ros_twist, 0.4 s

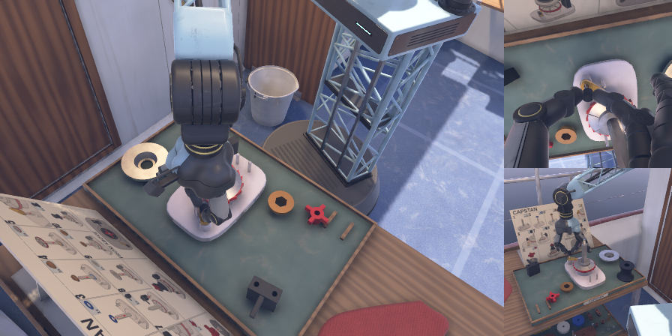R 700 371 118, 4 -3 -100, 18 -98 3, 12, tips 0 -19 175, 30 97 176, 0 16 177, -30 94 176. Camera 820 709 699, -34 -51 -79, -88 47 7

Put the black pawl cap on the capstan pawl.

twist: {linear: {x: 0.000, y: 0.002, z: -0.019}, angular: {x: 0.00, y: 0.00, z: 0.00}}
gripper: {position: 0.000}
thumb: {thumb_x: 0.000, thumb_y: 0.000, thumb_z: 0.000}
index: {index_x: 0.000, index_y: 0.000, index_z: 0.000}
middle: {middle_x: 0.000, middle_y: 0.000, middle_z: 0.000}
ring: {ring_x: 0.000, ring_y: 0.000, ring_z: 0.000}
